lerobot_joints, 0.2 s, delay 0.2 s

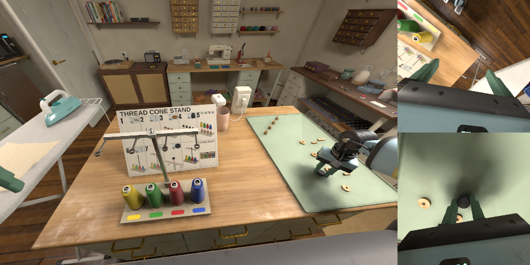R joints 71 76 -70 77 -95 74 -136, 419 -599 23, -2 0 -100, 70 71 -2, 28. L joints 133 89 -86 132 -68 111 -107, 280 396 311, 0 0 -100, -43 90 0, 110. Torso joints 477. Base. Camera 147 -8 564, 74 -7 -67, -10 -100 0
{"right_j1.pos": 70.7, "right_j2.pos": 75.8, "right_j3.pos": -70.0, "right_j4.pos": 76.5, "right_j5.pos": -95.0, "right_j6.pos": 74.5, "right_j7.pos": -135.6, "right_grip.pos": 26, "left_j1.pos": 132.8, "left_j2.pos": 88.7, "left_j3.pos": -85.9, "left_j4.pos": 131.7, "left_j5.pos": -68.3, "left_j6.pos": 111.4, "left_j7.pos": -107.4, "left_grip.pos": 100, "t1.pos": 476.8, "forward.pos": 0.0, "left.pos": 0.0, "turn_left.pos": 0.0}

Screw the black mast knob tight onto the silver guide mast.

{"right_j1.pos": 74.1, "right_j2.pos": 78.4, "right_j3.pos": -67.7, "right_j4.pos": 82.1, "right_j5.pos": -95.0, "right_j6.pos": 80.6, "right_j7.pos": -133.9, "right_grip.pos": 1, "left_j1.pos": 132.8, "left_j2.pos": 88.8, "left_j3.pos": -85.8, "left_j4.pos": 131.7, "left_j5.pos": -68.3, "left_j6.pos": 111.4, "left_j7.pos": -107.5, "left_grip.pos": 100, "t1.pos": 476.8, "forward.pos": -0.1, "left.pos": -0.1, "turn_left.pos": 0.0}
